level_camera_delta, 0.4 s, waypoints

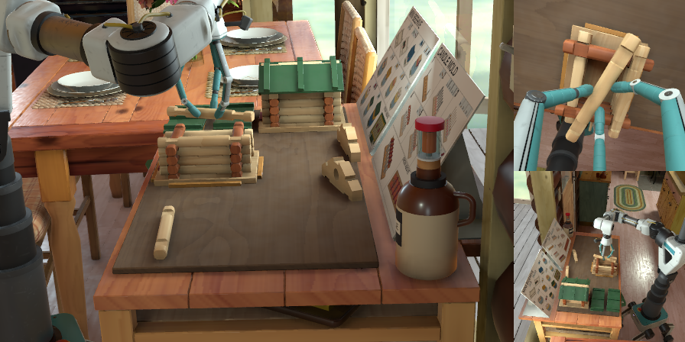R -116 481 1644, -1 100 0, -32 0 -95, 31, tips 0 -16 202, 21 13 199, -21 13 199. Base. Camera 620, -2 35 94, 100 4 0

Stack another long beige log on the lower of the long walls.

R491517541501468500486t500509497i499494499m502494499 B500500500
